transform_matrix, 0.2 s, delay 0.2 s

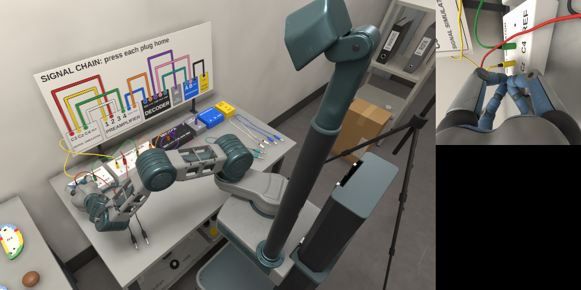R 632 461 72, 90 -1 -44, -29 73 -62, 4, tips 0 -14 154, 8 0 152, 0 9 152, -13 0 155. Base. Camera -173 575 965, 48 -54 -70, -71 -70 6
matrix: -0.323 -0.292 0.900 0.632 -0.684 0.729 -0.009 0.461 -0.654 -0.619 -0.435 0.072; gripper: 0.004; thumb: 0.000 -0.014 0.154; index: 0.008 0.000 0.152; middle: 0.000 0.009 0.152; ring: -0.013 0.000 0.155
base: 0.000 0.000 0.000

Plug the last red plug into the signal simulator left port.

matrix: -0.327 -0.295 0.898 0.631 -0.685 0.728 -0.010 0.461 -0.651 -0.619 -0.441 0.063; gripper: 0.000; thumb: 0.000 -0.004 0.148; index: -0.004 0.000 0.144; middle: 0.000 -0.004 0.144; ring: 0.005 0.000 0.144
